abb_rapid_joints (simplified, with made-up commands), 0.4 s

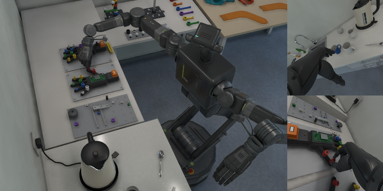R joints 94 86 -92 78 124 -63 -58, 448 -522 910, 4 4 -100, 75 66 5, 1, tips 15 36 124, 16 60 125, 7 45 63, -10 43 56, -22 42 51. L joints 33 105 12 95 105 -91 8, 351 502 1200, 0 0 -100, -100 0 0, 96, tips 15 12 123, 21 -106 124, 4 -106 125, -13 -107 122, -28 -104 102. Torso joints 241. Base. Camera 914 705 2250, -37 -50 -78, -83 55 4
T_ROB_R: MoveAbsJ [93.7,86.2,-92.0,78.4,124.0,-62.6,-58.1], v10, fine, tool0;
T_ROB_R: g_MoveTo 1.3;
T_ROB_R: Set_thumb [15.3,36.0,123.7];
T_ROB_R: Set_index [15.7,59.7,124.6];
T_ROB_R: Set_middle [6.9,44.9,63.1];
T_ROB_R: Set_ring [-10.2,43.3,55.6];
T_ROB_R: Set_little [-22.1,41.6,51.1];
T_ROB_L: MoveAbsJ [32.6,105.3,11.6,94.6,105.2,-90.6,7.5], v10, fine, tool0;
T_ROB_L: g_MoveTo 96.0;
T_ROB_L: Set_thumb [15.0,12.0,123.1];
T_ROB_L: Set_index [21.1,-105.6,124.2];
T_ROB_L: Set_middle [4.0,-106.2,125.3];
T_ROB_L: Set_ring [-12.6,-106.9,121.5];
T_ROB_L: Set_little [-28.2,-104.4,102.2];
Set_torso [241.0];
Set_base [0.0,0.0,0.0];

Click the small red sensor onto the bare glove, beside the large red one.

T_ROB_R: MoveAbsJ [92.7,86.2,-92.4,78.2,124.7,-61.5,-59.2], v30, fine, tool0;
T_ROB_R: g_MoveTo 0.0;
T_ROB_R: Set_thumb [16.1,45.6,120.5];
T_ROB_R: Set_index [16.7,50.3,121.3];
T_ROB_R: Set_middle [6.9,44.9,63.0];
T_ROB_R: Set_ring [-10.3,43.5,55.3];
T_ROB_R: Set_little [-21.7,41.6,51.1];
Set_base [-0.1,0.0,0.0];
